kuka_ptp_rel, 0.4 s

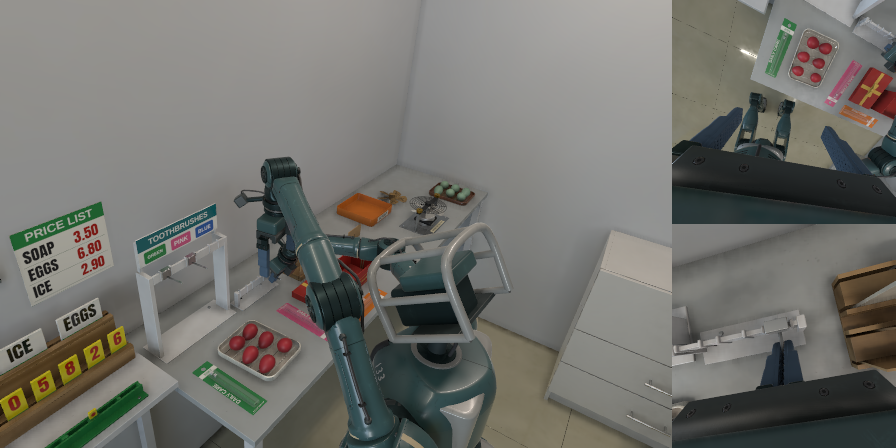R joints 85 53 -88 67 76 -63 -151, 639 -422 50, 44 -8 -90, -18 -98 0, 3. L joints 151 -14 -135 39 -12 110 -138, 415 -43 437, 0 0 -100, 0 -100 0, 110. Torso joints 296. Base. Camera -9 734 1040, 31 -81 -50, -92 -39 8

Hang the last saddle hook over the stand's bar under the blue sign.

R: PTP_REL {A1 5.77, A2 0.69, A3 2.40, A4 4.56, A5 0.05, A6 -8.55, A7 2.20}
R: GRIP(0.0)
